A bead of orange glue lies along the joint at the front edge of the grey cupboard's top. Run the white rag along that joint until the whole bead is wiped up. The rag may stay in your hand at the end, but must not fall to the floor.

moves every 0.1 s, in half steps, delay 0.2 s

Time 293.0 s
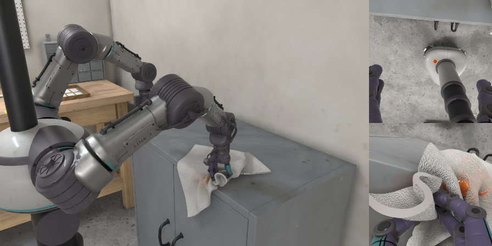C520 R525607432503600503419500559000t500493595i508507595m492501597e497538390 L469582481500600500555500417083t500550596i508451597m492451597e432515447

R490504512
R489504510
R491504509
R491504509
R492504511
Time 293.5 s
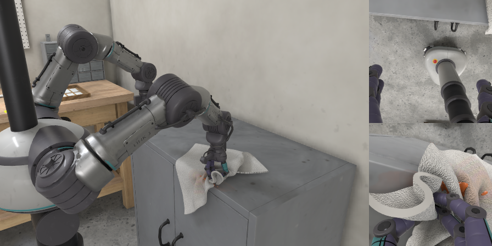C520 R523607435503600503419500559000t500493595i508507595m492501597e496538392 L469582481500600500555500417083t500550596i508451597m492451597e432515447

R492504511
R489504510
R489504510
R492504511
R492504511
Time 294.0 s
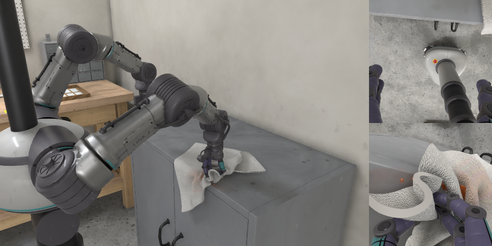C520 R521607437503600503419500558000t500493595i508507595m492501597e495538393 L469582481500600500555500417083t500550596i508451597m492451597e432515447

R492504511
R492504511
R492504511
R492504511
R491504513
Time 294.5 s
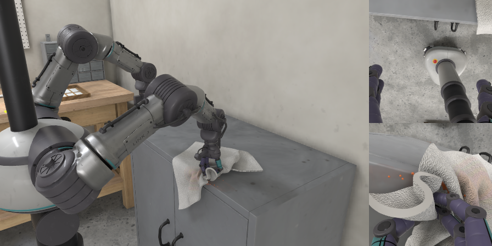C520 R519607440503600503419500559000t500493595i508507595m492501597e494539396 L469582481500600500555500417083t500550596i508451597m492451597e432515447

R491506513
R492504511
R491504509
R492506511
R492504511
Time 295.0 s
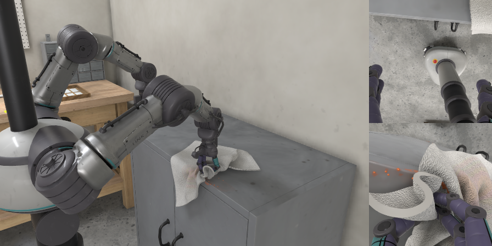C520 R518607443503600503419500559000t500493595i508507595m492501597e493539397 L469582481500600500555500417083t500550596i508451597m492451597e432515447

R492504511
R492504511501500502500
R492504511
R492504511
R492504511
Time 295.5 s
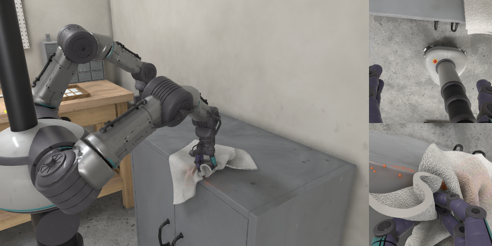C520 R516607445502600504419500559000t500493595i508507595m492501597e492540399 L469582481500600500555500417083t500550596i508451597m492451597e432515447

R490504512
R490504512
R492504511
R492504511
R492504511
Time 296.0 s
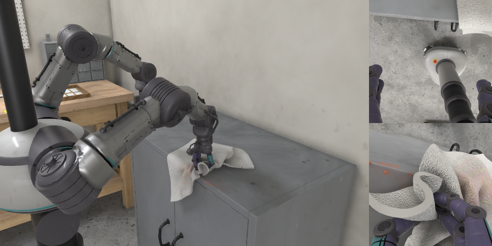C520 R514607448502600504419500559000t500493595i508507595m492501597e491541401 L469582481500600500555500417083t500550596i508451597m492451597e432515447

R492504511
R492504511502500499500
R492504511
R492504511502500499500
R492504511502500499500
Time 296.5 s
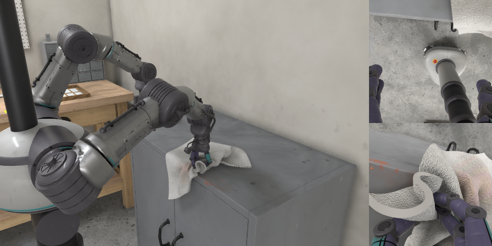C520 R512607450503600505419499559000t500493595i508507595m492501597e490542402 L469582481500600500555500417083t500550596i508451597m492451597e432515447

R493504513504500498500
R495504512
R495504512504500498500
R495504512504500498500
R495504512504498498500
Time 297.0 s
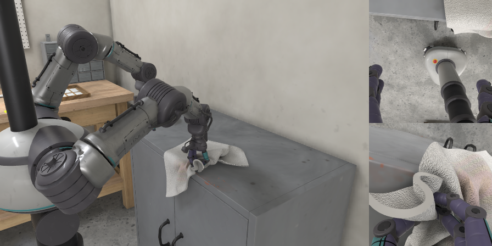C520 R511607453504600507419499559000t500493595i508507595m492501597e488542403 L469582481500600500555500417083t500550596i508451597m492451597e432515447

R493504513504498498500
R493504513504500498500
R494504510504500498500
R494504510504500498500
R495504512505500497500
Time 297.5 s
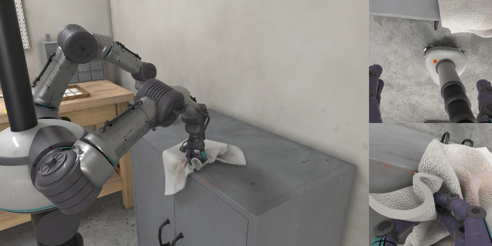C520 R510607456506599511419498558000t500493595i508507595m492501597e487542405 L469582481500600500555500417083t500550596i508451597m492451597e432515447

R496504509
R496504504
hold
hold
hold
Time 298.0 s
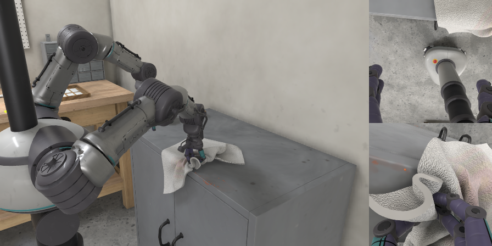C520 R509607458507599514419498559000t500493595i508507595m492501597e486542405 L469582481500600500555500417083t500550596i508451597m492451597e432515447

hold
hold
hold
hold
hold
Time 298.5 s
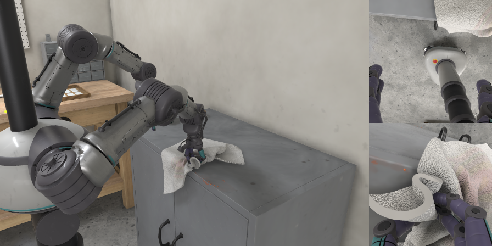C520 R509607458507599514419498559000t500493595i508507595m492501597e486542405 L469582481500600500555500417083t500550596i508451597m492451597e432515447

hold
hold
hold
hold
hold
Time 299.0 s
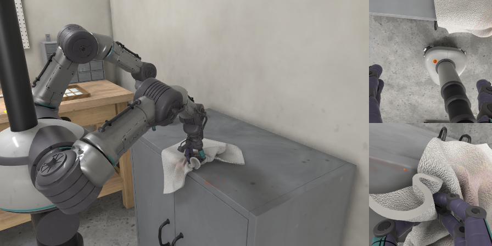C520 R509607458507599514419498559000t500493595i508507595m492501597e486542405 L469582481500600500555500417083t500550596i508451597m492451597e432515447

R504504498
R512504492497500499500
R521504485495500498500
R529504478
R533504472496500500500
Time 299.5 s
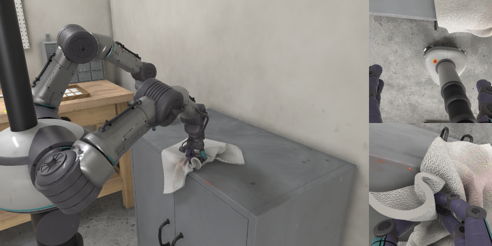C520 R510607457508599513419499559000t500493595i508507595m492501597e487542405 L469582481500600500555500417083t500550596i508451597m492451597e432515447

R535504467496500500500
R536504464495500503500
R533504463493500504500
R528504466493500504500
R521504471
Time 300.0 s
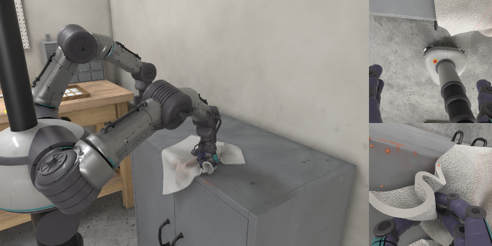C520 R519607449507599509419500559000t500493595i508507595m492501597e491543401 L469582481500600500555500417083t500550596i508451597m492451597e432515447

R514504479496500502500
R509504487
R508504489
R506504490498500501500
R504504491
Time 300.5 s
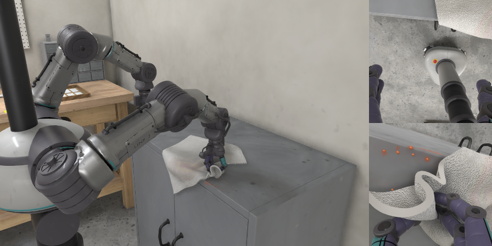C520 R523607443505600506419501559000t500493595i508507595m492501597e494543398 L469582481500600500555500417083t500550596i508451597m492451597e432515447

R504504491498500501500
R505504493
R505504493496500502500
R504504491
R504504491
